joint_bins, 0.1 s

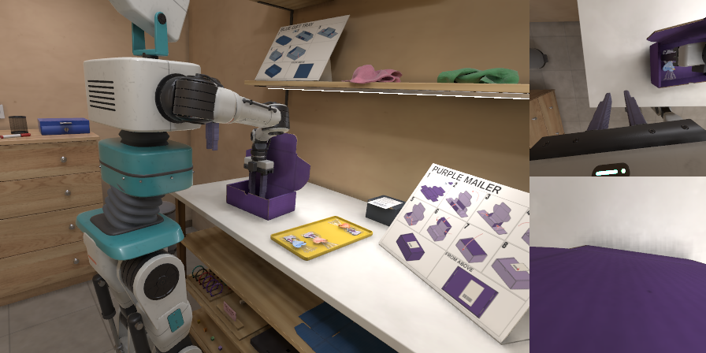R joints 81 -2 -106 54 92 -72 58, 524 16 22, -1 0 -100, -1 -100 0, 49. L joints 103 50 -100 103 98 -88 52, 460 240 210, 0 0 -100, 0 -100 0, 30. Torso joints 405. Base. Camera -373 -859 459, 71 66 -26, 69 -72 5

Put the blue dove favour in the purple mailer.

128 128 128 127 128 128 128 120 128 128 128 128 128 128 128 60 128 128 128 128
